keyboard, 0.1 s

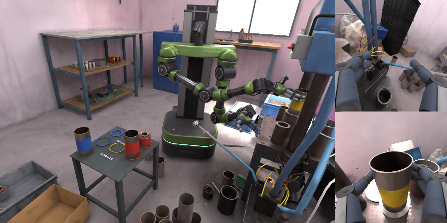R 777 384 1029, 89 18 -42, -43 0 -90, 70, tips 0 -42 145, 12 46 147, -12 46 146. L 489 578 928, -2 18 -98, -98 -20 -2, 86, tips 0 52 145, 12 -51 147, -12 -51 147. Base. Camera 1119, 2 45 89, 100 -4 0

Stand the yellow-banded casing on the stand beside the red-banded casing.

R> a9 r6 w4 x15 L> a8 f25 w8 i5 q3 l2
